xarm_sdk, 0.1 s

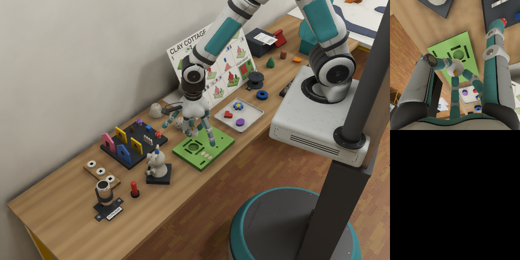R 425 223 124, 0 1 -100, 0 -100 -1, 32, tips 0 -23 146, 95 -31 143, 14 20 147, -14 20 146, -89 -29 145. Base. Camera -31 1097 1083, 33 -64 -70, -89 -46 0
arm.set_servo_cartesian([425.2, 222.8, 123.9, -179.4, -0.2, -0.2])
arm.set_gripper_position(174)
arm.move_thumb(0.0, -23.5, 146.2)
arm.move_index(94.6, -30.7, 143.4)
arm.move_middle(14.5, 20.2, 146.7)
arm.move_ring(-13.9, 19.8, 146.1)
arm.move_little(-89.3, -29.2, 145.2)
base.move(0.0, 0.0, 0.0)

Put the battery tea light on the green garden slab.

arm.set_servo_cartesian([427.8, 209.8, 89.9, -179.6, -0.4, -0.1])
arm.set_gripper_position(95)
arm.move_thumb(0.0, -12.8, 141.4)
arm.move_index(99.2, -32.1, 139.5)
arm.move_middle(8.4, 11.3, 142.4)
arm.move_ring(-8.3, 12.8, 142.3)
arm.move_little(-89.0, -29.2, 145.3)
